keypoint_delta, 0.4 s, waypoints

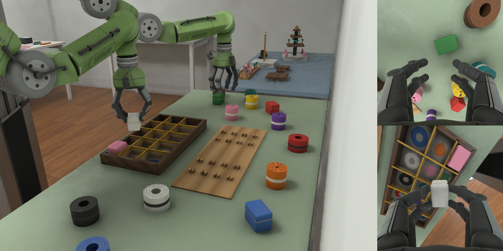R -178 332 908, 0 100 1, -100 0 -10, 30, tips 19 -24 146, 18 23 146, -18 23 146, -18 -24 146. L 133 358 1271, 1 100 0, 77 -1 64, 48, tips 18 32 146, 18 -32 147, -18 -32 147, -18 32 147. Base. Camera 439, -1 38 93, 100 3 0

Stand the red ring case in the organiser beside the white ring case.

R499500502485501496515500499t500514496i500480493m500481494r500520493 L499500501504500502498500497t500500500i500501500m500501500r500499500 B505561427
